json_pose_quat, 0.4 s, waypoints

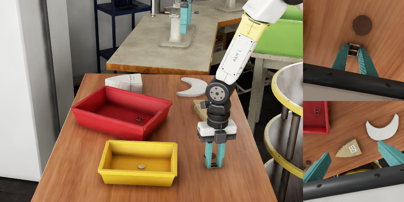R 630 -56 334, 0 0 -100, 0 -100 0, 110. L 474 349 12, 0 0 -100, -94 -35 0, 25. Camera 464 1446 777, 17 -88 -45, -98 -20 1
{"right": {"position": [0.630, -0.056, 0.334], "rotation": [0.001, 1.000, 0.000, -0.001], "gripper": 0.110}, "left": {"position": [0.474, 0.349, 0.012], "rotation": [0.000, 0.823, -0.569, 0.000], "gripper": 0.025}}

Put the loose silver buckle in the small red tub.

{"right": {"rotation": [0.000, 1.000, 0.000, 0.000]}, "left": {"position": [0.476, 0.348, 0.023], "rotation": [0.001, 0.822, -0.569, 0.000], "gripper": 0.000}}
